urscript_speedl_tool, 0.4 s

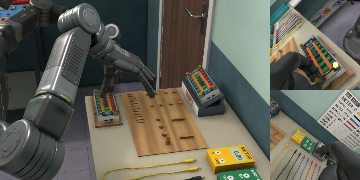R -20 498 812, 0 100 0, 98 0 19, 96, tips 15 -12 123, 21 106 124, 4 106 125, -13 107 122, -28 104 102. L -100 803 1343, 0 100 0, -7 0 100, 6, tips 15 -36 124, 24 -58 125, 6 -57 125, -11 -43 56, -22 -41 51. Base. Camera 856, 0 52 85, 100 0 0

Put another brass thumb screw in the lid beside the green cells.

speedl(in_tool([0.000, 0.001, 0.000, 0.00, 0.00, 0.00]), a=5) # right
rq_move(0) # right
set_thumb([0.000, 0.000, 0.000]) # right
set_index([0.000, 0.000, 0.000]) # right
set_middle([0.000, 0.000, 0.000]) # right
set_ring([0.000, 0.000, 0.000]) # right
set_little([0.000, 0.000, 0.000]) # right
speedl(in_tool([-0.004, -0.002, 0.000, 0.01, -0.01, 2.23]), a=5) # left
rq_move(255) # left
set_thumb([-0.001, -0.002, -0.001]) # left
set_index([0.000, -0.001, 0.000]) # left
set_middle([0.001, -0.001, 0.000]) # left
set_ring([0.000, 0.000, 0.000]) # left
set_little([0.000, 0.000, 0.000]) # left
set_base([0.000, 0.000, 0.000])
